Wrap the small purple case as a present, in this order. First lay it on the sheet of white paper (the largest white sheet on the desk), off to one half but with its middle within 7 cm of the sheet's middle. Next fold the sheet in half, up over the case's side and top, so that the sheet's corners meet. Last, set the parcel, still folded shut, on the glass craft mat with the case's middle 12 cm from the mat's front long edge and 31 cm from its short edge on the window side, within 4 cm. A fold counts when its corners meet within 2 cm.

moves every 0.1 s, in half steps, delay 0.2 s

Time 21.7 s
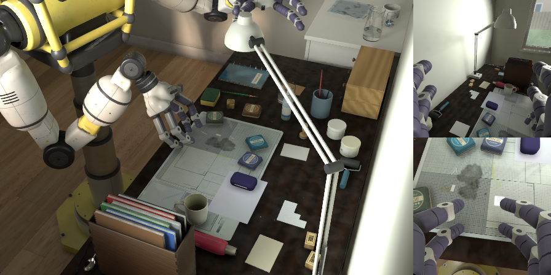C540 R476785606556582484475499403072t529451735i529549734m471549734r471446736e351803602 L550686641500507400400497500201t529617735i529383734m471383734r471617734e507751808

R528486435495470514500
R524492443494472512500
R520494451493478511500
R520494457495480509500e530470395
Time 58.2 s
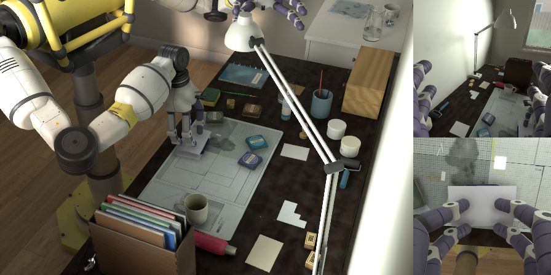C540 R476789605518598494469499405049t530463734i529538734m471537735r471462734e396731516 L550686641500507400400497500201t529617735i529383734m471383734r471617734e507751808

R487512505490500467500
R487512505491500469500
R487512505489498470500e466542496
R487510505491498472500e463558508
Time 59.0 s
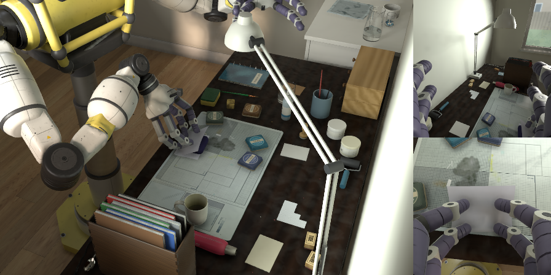C540 R473792607555581482469500405049t530463734i529538734m471537734r471463734e384745514 L550686641500507400400497500201t529617735i529383734m471383734r471617734e507751808

hold
Rm500501501r500498501
R500504500
R500490500501500504500e501512512
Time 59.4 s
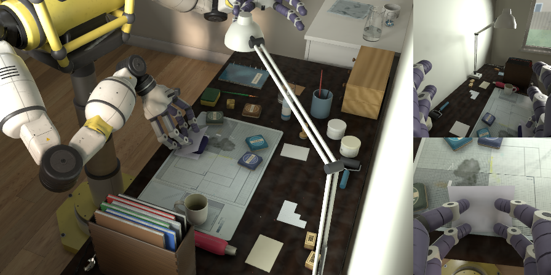C540 R473791607556581482469500405049t530463734i529538734m471537734r471463734e383746514 L550686641500507400400497500201t529617735i529383734m471383734r471617734e507751808

R500474500502500509500e502524522
R504460499504502515500e515512519
R509458495505502516500r500500499
R516458495506502521500r500501499
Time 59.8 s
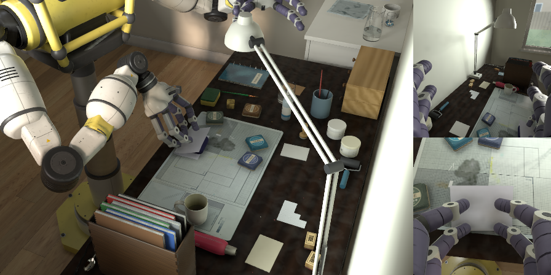C540 R473787607552584484470500405049t530463734i529538734m471538735r471461735e383749517 L550686641500507400400497500201t529617735i529383734m471383734r471617734e507751808

R521460494507500525500e546454504
R527468492508500529500e549448505
R536474487509500531500e544458511
R540486486510500533500e540474519
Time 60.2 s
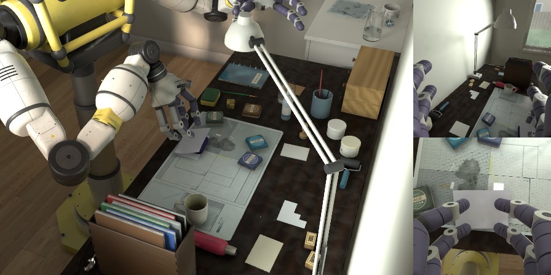C540 R476780606537592488469500405049t530463734i529538734m471538735r471462734e391741518 L550686641500507400400497500201t529617735i529383734m471383734r471617734e507751808

R540496486511502530500e536478520
R533502490507502522500e529476511
R522500493504500512500e520472502
R509498495501500504500e509478495
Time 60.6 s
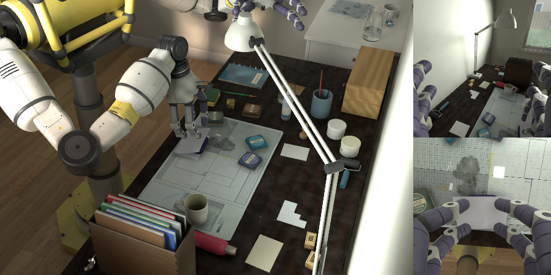C540 R483778604515599495469500405049t530463734i529538734m471538735r471462734e399736522 L550686641500507400400497500201t529617735i529383734m471383734r471617734e507751808

R503500498
hold
hold
R524500492502500503500e510466490
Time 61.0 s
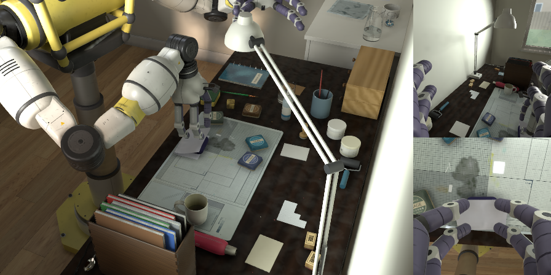C540 R484778603513599495469499405049t530463734i529538734m471538735r471462734e401733522 L550686641500507400400497500201t529617735i529383734m471383734r471617734e507751808

R548502483503500508500e522448493
R569502474505500509500e531454507
R570506476505500509500e530476519
R566514477503500508500
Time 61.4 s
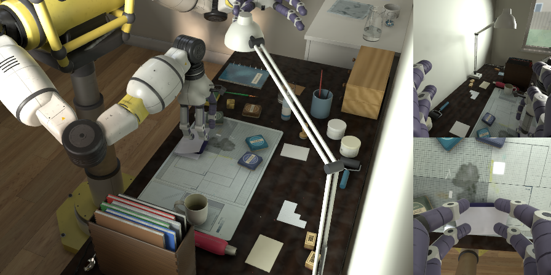C540 R494779600507600497469499405049t530463734i529538734m471538735r471462734e405725522 L550686641500507400400497500201t529617735i529383734m471383734r471617734e507751808

R554528481502500506500
R539540488501500502500
R525544490502500499500
R512546496500500497500
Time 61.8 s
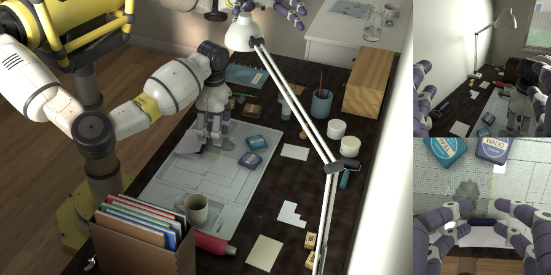C540 R503785597500600499469500405049t530463734i529538734m471538735r471462734e410724528 L550686641500507400400497500201t529617735i529383734m471383734r471617734e507751808

R502544499
R492538503
R490530503
R488518504e489508493
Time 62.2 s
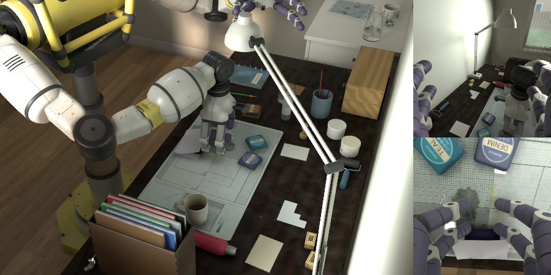C540 R504793596501600500469500405049t530463734i529538734m471538735r471462734e409728529 L550686641500507400400497500201t529617735i529383734m471383734r471617734e507751808

R485508507e491502492
R482500506
R479500506
R481500505
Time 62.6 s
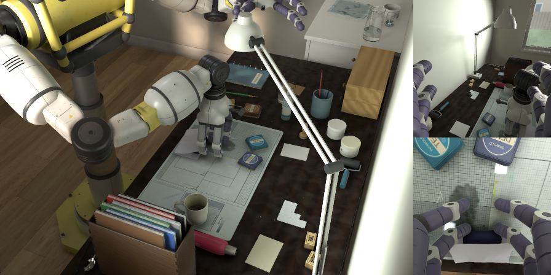C540 R501795598502600499469500405049t530463734i529538734m471538735r471462734e407730527 L550686641500507400400497500201t529617735i529383734m471383734r471617734e507751808

R482500506
hold
R497500502
R500500500
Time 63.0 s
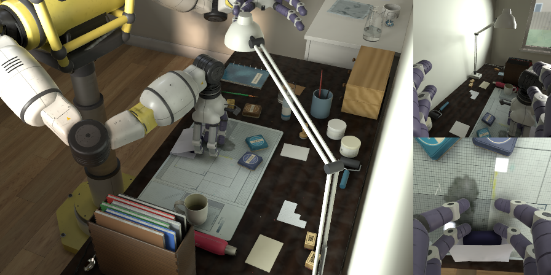C540 R497795598502600499469500405049t530463734i529538734m471538735r471462734e405731526 L550686641500507400400497500201t529617735i529383734m471383734r471617734e507751808

hold
hold
hold
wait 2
R509486498500498500500t500490500i500510500m500509499r500491500
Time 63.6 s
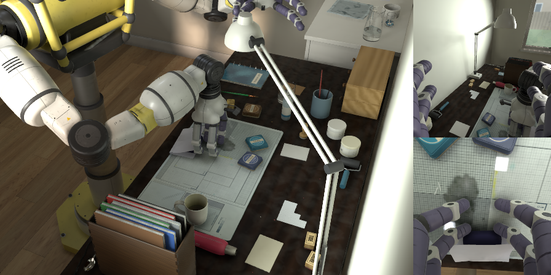C540 R497795598502600499469500405049t530463734i529538734m471538735r471462734e405731526 L550686641500507400400497500201t529617735i529383734m471383734r471617734e507751808

R513470497500496500500t500478500i500522500m500521499r500479500
R510450500499488498500t500469500i500532500m500531499r500468500
R502442503499480498500t500475500i500526500m500527500r500473500
R491452505499472498500e507464487
R483470508500466500500e503454478
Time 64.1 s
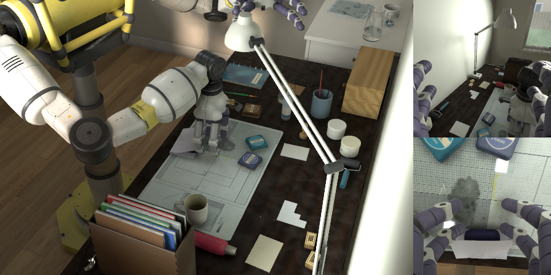C540 R499786598503600499477500403110t530432735i529567734m471567734r471433735e407726526 L550686641500507400400497500201t529617735i529383734m471383734r471617734e507751808

R478486507500462503500e498448471
R477488506500462503500e498458478
R477492506501460504500
R477494506501460504500
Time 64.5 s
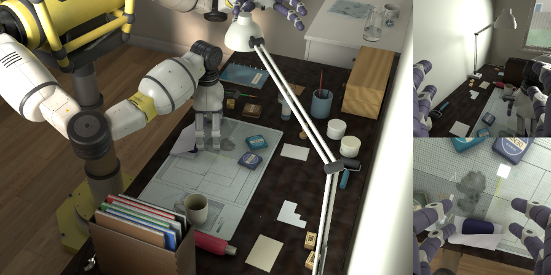C540 R495782600503600499503499400120t530427735i529573734m471573734r471427735e408717521 L550686641500507400400497500201t529617735i529383734m471383734r471617734e507751808

R477494506501462504500
R478494507501462504500
R478494507501462504500
R478496507500462503500
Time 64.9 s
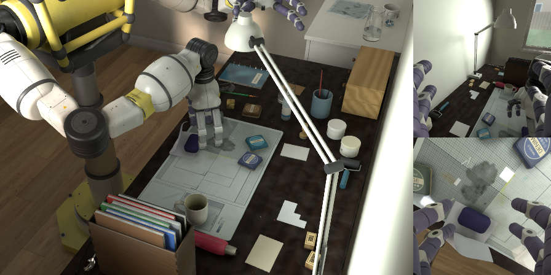C540 R490780601501600500531499405120t530427735i529573734m471573734r471427735e407715519 L550686641500507400400497500201t529617735i529383734m471383734r471617734e507751808

R477498506500462500500
R477502506500462500500e494490489
R477504506498462501500
R478504507498462501500
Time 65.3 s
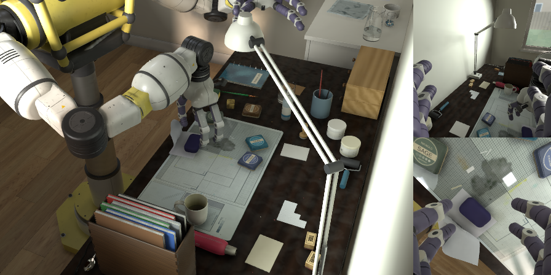C540 R486780602501600500554499416120t530427735i529573734m471573734r471427735e405714517 L550686641500507400400497500201t529617735i529383734m471383734r471617734e507751808

R479504509500462500500
R478506507500462500500
R478508507500462500500
R479506506500464500500
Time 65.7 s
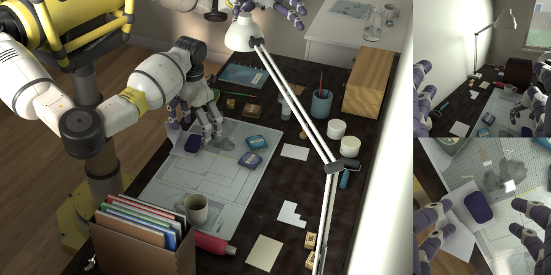C540 R481781604502600499576498435120t530427735i529573734m471573734r471427735e404713515 L550686641500507400400497500201t529617735i529383734m471383734r471617734e507751808

R478506507500462500500
R479504506499466498500
R484504505499474498500
R490502503498482501500e499490496
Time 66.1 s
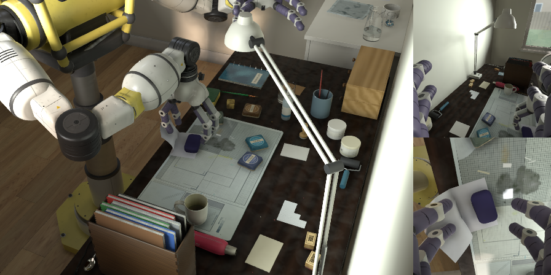C540 R476782605504600499592496461120t530427735i529573734m471573734r471427735e402712513 L550686641500507400400497500201t529617735i529383734m471383734r471617734e507751808

R496502501500490503500
hold
hold
hold
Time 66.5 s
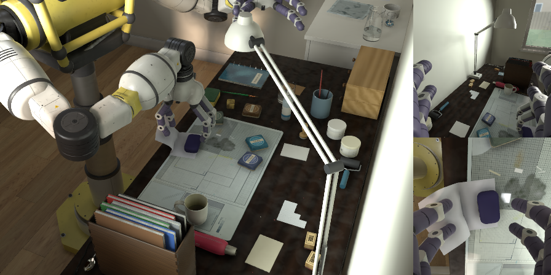C540 R475782606504600498595496470120t530427735i529573734m471573734r471427735e402711513 L550686641500507400400497500201t529617735i529383734m471383734r471617734e507751808

R498500501
R500498500
R509488495501500502500
R519474492
R522462493502498503500
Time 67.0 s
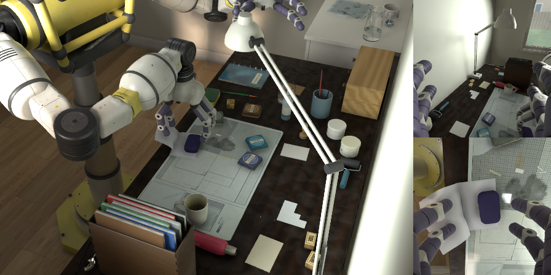C540 R475782606503600498595496469120t530427735i529573734m471573734r471427735e402711513 L550686641500507400400497500201t529617735i529383734m471383734r471617734e507751808

R518456494501496504500
R512454496500494503500
R510452497498492501500
R508456497500494500500
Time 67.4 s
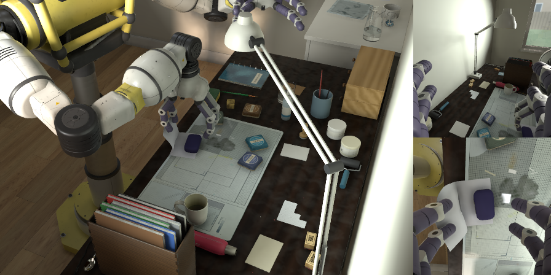C540 R479774604501600500596499471120t530427735i529573734m471573734r471427735e405706514 L550686641500507400400497500201t529617735i529383734m471383734r471617734e507751808

R506464498501494502500
R503480498
hold
hold
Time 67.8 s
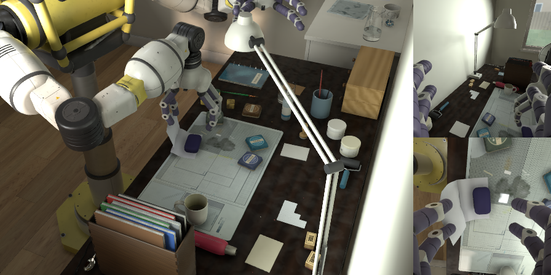C540 R480766604500600501597500476120t530427735i529573734m471573734r471427735e406702514 L550686641500507400400497500201t529617735i529383734m471383734r471617734e507751808

hold
hold
R515500496
R528498491500498500500
